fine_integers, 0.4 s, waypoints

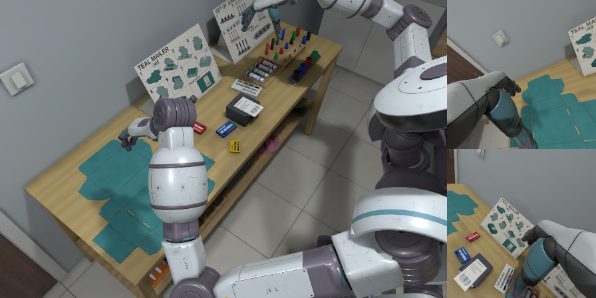R 621 -556 1178, 0 0 -100, 100 0 0, 119, tips 21 -14 152, 30 130 154, 6 130 155. L 760 99 1112, 0 0 -100, -100 0 0, 119, tips 22 14 152, 30 -130 154, 6 -130 154. Base. Camera 336 605 1920, 21 -58 -79, -93 -37 2
62113,-55572,117786,-22211,-22204,-11,11900,2125,-1355,15192,2996,12957,15361,572,13025,15452,75988,9938,111236,22197,-22188,4,11900,2156,1355,15194,2991,-12964,15358,582,-13017,15446,0,0,0

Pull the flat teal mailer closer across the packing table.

62129,-55426,117915,-22221,-22209,2,11900,2125,-1353,15192,2996,12954,15362,572,13023,15453,76007,10072,111294,22214,-22210,1,11900,2156,1355,15194,2991,-12964,15358,582,-13017,15446,517,2750,-228
